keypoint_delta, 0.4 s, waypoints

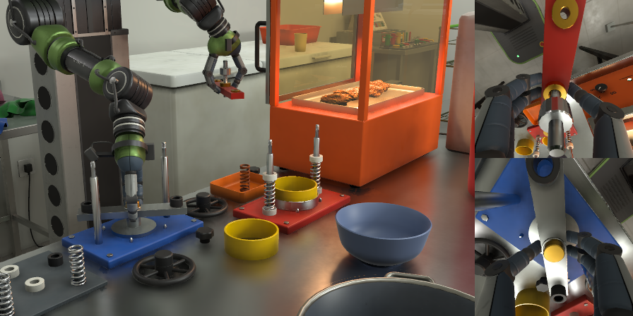R -206 427 1067, -1 100 0, -16 0 99, 28, tips 0 -23 145, 12 22 147, -12 22 146. L -35 275 1579, 0 100 0, 95 0 32, 29, tips 0 25 145, 12 -22 146, -12 -22 146. Base. Camera 488, 0 29 96, 100 0 0

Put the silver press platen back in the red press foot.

R494471498499500515502500486t500525489i500479492m500482493 L500498500486501495514501505t500464482i500527488m500527488 B500500500
